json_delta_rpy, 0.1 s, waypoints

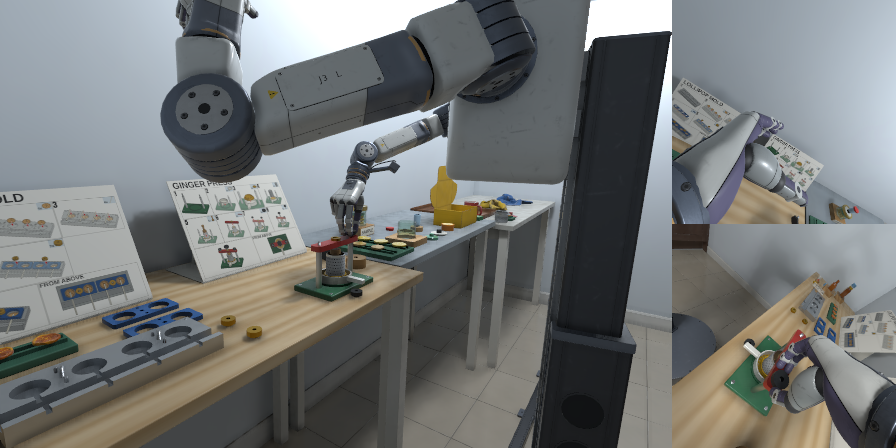R 423 -201 145, -1 0 -100, 5 100 0, 30, tips 17 24 124, 24 69 125, 7 70 125, -10 42 56, -22 42 51. L 552 137 605, 24 -91 -34, -95 -29 9, 96, tips 15 12 123, 21 -106 124, 4 -106 125, -13 -107 122, -28 -104 102. Base. Camera 2 779 368, 42 -89 -19, -90 -43 1

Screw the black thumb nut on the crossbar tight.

{"right": {"position": {"x": 0.1, "y": -0.1, "z": -0.1}, "rotation": {"roll": -0.3, "pitch": -0.2, "yaw": 35.5}, "grip": 0.34, "thumb": {"thumb_x": -1.0, "thumb_y": -2.0, "thumb_z": 0.0}, "index": {"index_x": 0.0, "index_y": 1.0, "index_z": 0.0}, "middle": {"middle_x": 0.0, "middle_y": -0.5, "middle_z": 0.0}, "ring": {"ring_x": 0.0, "ring_y": -1.0, "ring_z": 4.0}, "little": {"little_x": 1.0, "little_y": -2.0, "little_z": 5.0}}, "left": {"position": {"x": -0.1, "y": 0.1, "z": -0.4}}, "base": {"forward": 0.0, "left": 0.3, "turn_left": 0.0}}
